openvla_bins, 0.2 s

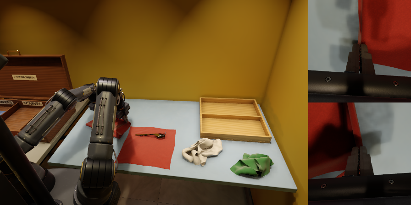R -188 118 1315, 18 71 68, 53 -66 54, 2. L -367 73 1404, 18 71 68, -53 66 -54, 2. Base. Camera 1634, -7 -83 -56

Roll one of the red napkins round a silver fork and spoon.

128 128 128 128 128 128 0 128 128 128 128 128 128 0 128 128 128
